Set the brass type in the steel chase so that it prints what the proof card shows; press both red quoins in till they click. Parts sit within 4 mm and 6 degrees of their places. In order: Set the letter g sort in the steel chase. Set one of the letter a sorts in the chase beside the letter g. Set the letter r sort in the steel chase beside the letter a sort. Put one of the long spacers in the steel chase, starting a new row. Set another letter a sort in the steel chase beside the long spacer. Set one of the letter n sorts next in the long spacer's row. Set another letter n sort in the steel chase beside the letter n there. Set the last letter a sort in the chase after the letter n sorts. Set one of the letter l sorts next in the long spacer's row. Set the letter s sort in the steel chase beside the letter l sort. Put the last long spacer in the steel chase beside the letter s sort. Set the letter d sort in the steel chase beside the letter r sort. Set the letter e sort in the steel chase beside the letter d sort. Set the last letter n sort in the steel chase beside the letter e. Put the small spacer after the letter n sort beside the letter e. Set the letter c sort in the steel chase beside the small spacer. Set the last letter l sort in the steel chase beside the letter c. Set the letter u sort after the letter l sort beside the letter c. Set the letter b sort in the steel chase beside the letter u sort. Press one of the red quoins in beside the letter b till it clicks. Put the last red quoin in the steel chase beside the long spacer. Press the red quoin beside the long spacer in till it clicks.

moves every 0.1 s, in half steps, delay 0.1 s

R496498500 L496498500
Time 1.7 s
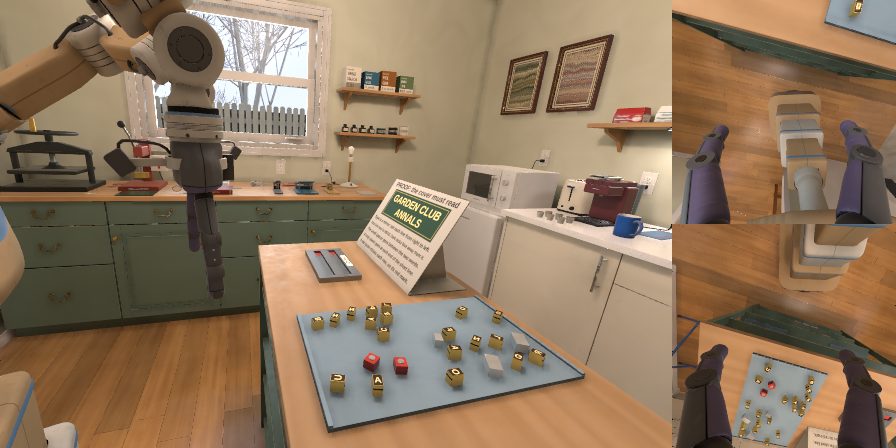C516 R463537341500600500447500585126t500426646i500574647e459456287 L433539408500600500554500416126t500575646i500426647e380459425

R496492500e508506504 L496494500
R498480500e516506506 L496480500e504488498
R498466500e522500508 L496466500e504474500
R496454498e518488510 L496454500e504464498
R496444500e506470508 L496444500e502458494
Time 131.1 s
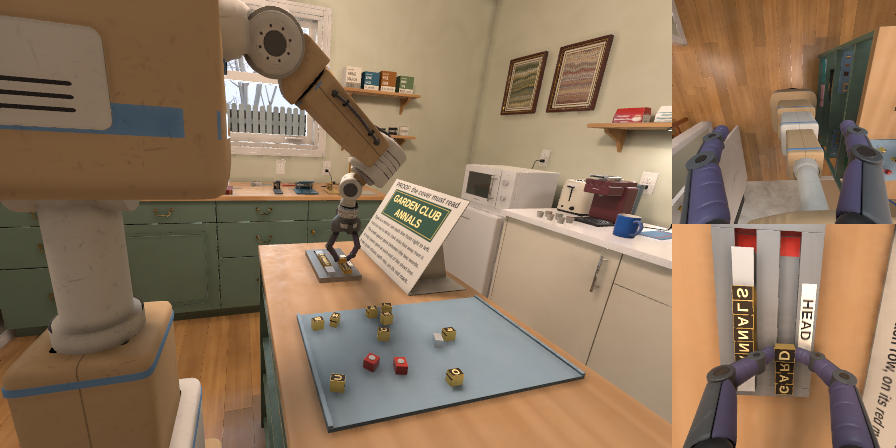C516 R512589478496599516596500528018t500483646i500518646e525507416 L360500450500600500596500529126t500575646i500426647e327426407

hold
R500496496
R502496496
hold
hold
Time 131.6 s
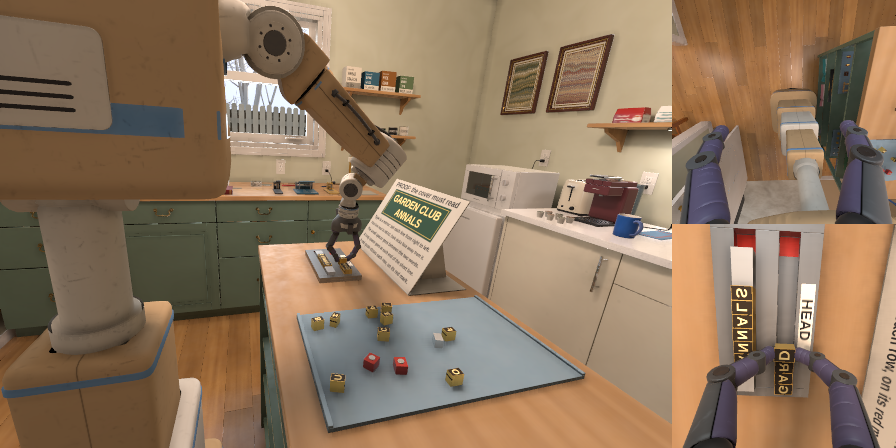C516 R513589478496599516596500528018t500483646i500518646e525507416 L360500450500600500596500529126t500575646i500426647e328426407

R498498496
R498500496
R500504494
R500504494
R500504494
R500506494
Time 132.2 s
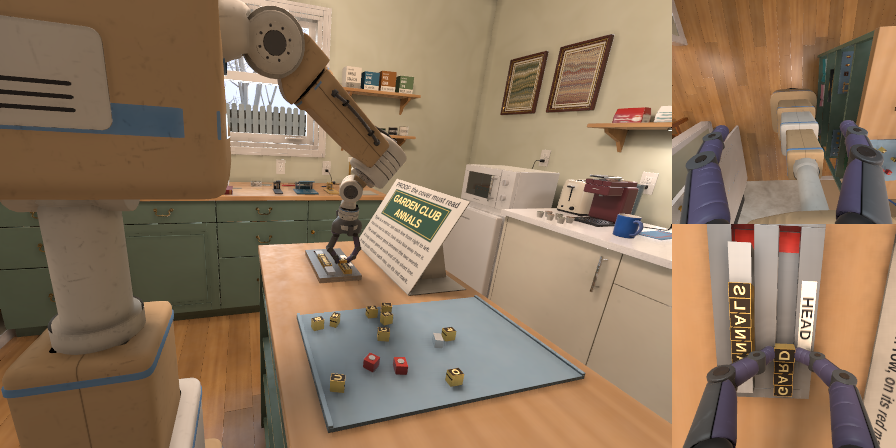C516 R513591478495599516596500528018t500483646i500518646e525508415 L360500450500600500596500529126t500575646i500426647e328426407

R500504494
R500500494
R498496494
hold
hold
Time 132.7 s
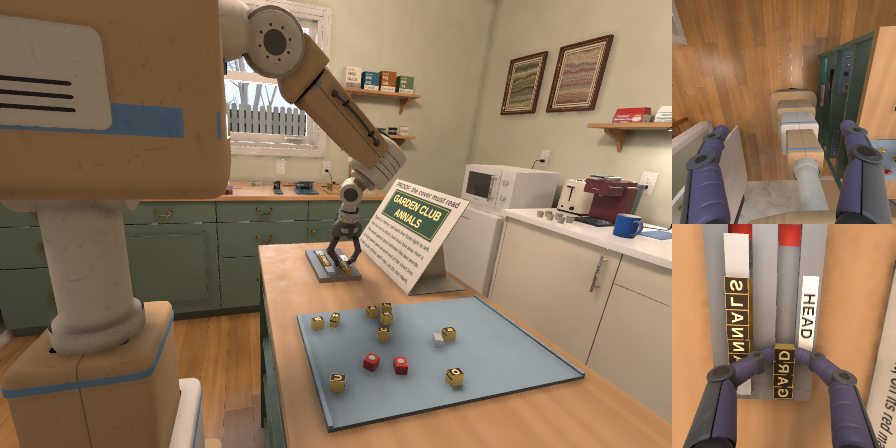C516 R513592477496599516596500528018t500483646i500518646e525508415 L360500450500600500596500529126t500575646i500426647e328426407

R500498496t500509497i500486495
Rt500503499i500495499
Rt500499500i500501500
R498492496t500497500i500503500
R500474496t500495500i500505500
R504456492t500494500i500505500
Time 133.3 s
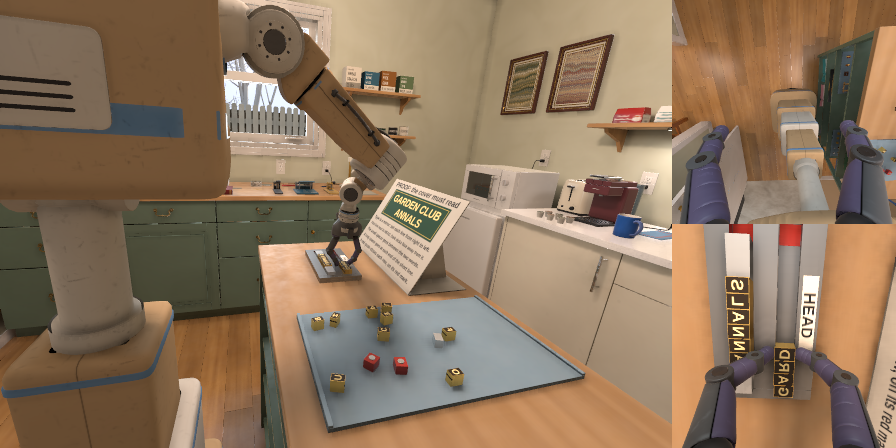C516 R513590477496599516596500528025t500479646i500521646e526508414 L360500450500600500596500529126t500575646i500426647e328426407

R521452466498498500500
R545456435496498500500i500502500
R560472415494496498500
R566488403492494498500
R562496397492492498500
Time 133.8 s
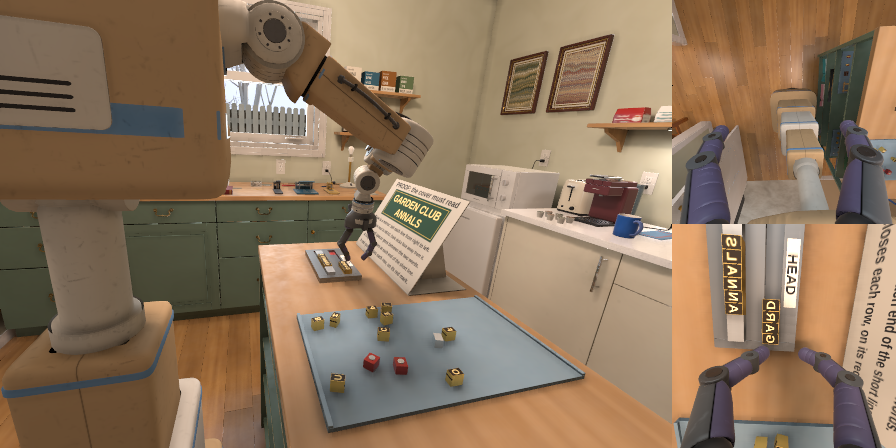C516 R526582460496599512595500531033t500475646i500525646e538498401 L360500450500600500596500529126t500575646i500426647e328426407

R554496391490492498500
R542498387490492496500
R530498385490492496500
R517498380490492496500
R509498378492492496500
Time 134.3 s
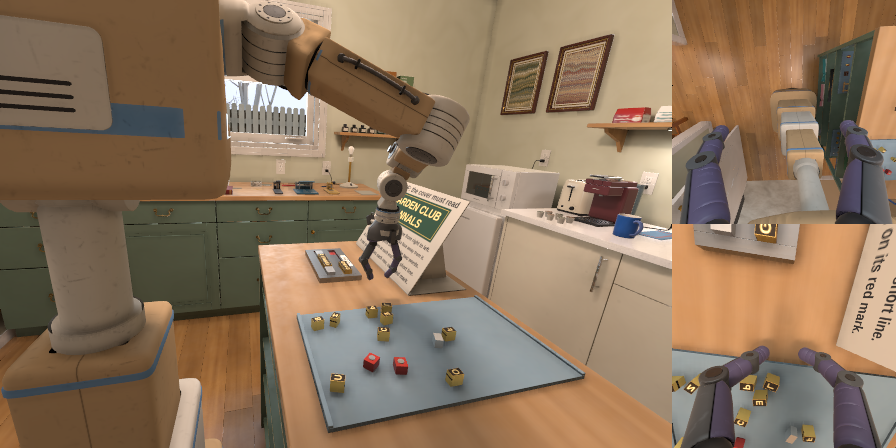C516 R536582430498600504592500538033t500475646i500525646e542492378 L360500450500600499596500529126t500575646i500426647e328426407

R502500386494494496500
R498502398494496498500
R498506424
R499510450
R499506476
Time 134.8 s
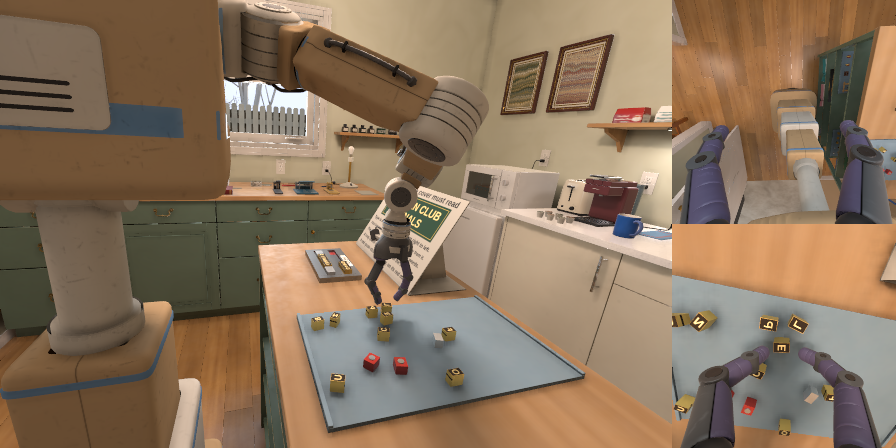C516 R537583406500600500591500542033t500475646i500525646e537490358 L360500450500600500596500529126t500575646i500426647e328426407

hold
R498498496
hold
R498498498
R498510500e492522500
